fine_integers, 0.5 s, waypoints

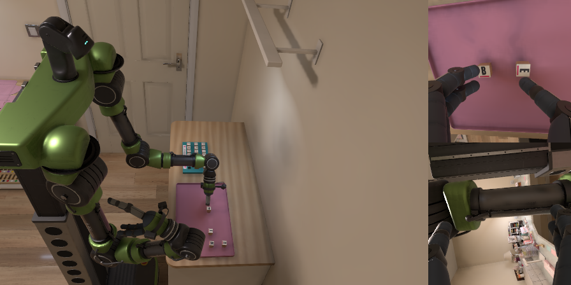R 176 -251 582, -95 29 -11, 10 -4 -99, 126, tips 0 -75 146, 12 74 147, -12 74 147. L 516 179 81, 8 10 -99, -16 -98 -11, 52, tips 0 35 145, 12 -34 146, -12 -34 146. Base. Camera 348 -781 1410, 12 71 -69, 99 -7 10
17612,-25063,58152,-14270,-10505,9469,12610,0,-7484,14559,1152,7362,14674,-1151,7362,14674,51567,17889,8050,-30237,2509,-1074,5207,0,3494,14481,1152,-3426,14619,-1151,-3420,14638,0,0,0

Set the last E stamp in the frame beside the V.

17624,-25059,58150,-14277,-10499,9474,12610,0,-7483,14560,1151,7360,14675,-1151,7360,14675,51734,14353,6286,-31230,674,-63,5234,0,3454,14470,1151,-3417,14608,-1152,-3404,14633,0,2,-1
